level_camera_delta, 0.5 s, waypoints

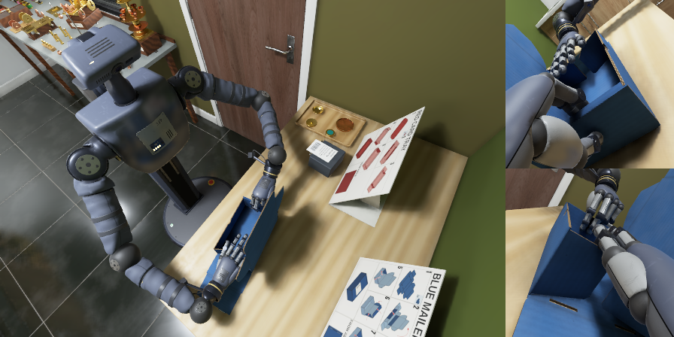R -165 961 211, 22 81 55, 48 -58 66, 28, tips 50 105 75, 27 143 97, 4 154 102, -18 145 97, -40 123 85. L -65 919 401, -14 94 -30, 44 33 84, 4, tips 16 -40 122, 24 -59 125, 6 -60 124, -10 -43 56, -22 -42 51. Base. Camera 969, -8 84 53, 100 9 0

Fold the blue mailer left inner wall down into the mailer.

R498510497501500503502t501499501i500501500m500500499r500499500l499497503 L499516496523500489496t501487495i499508497m500508497r500500500l500500500
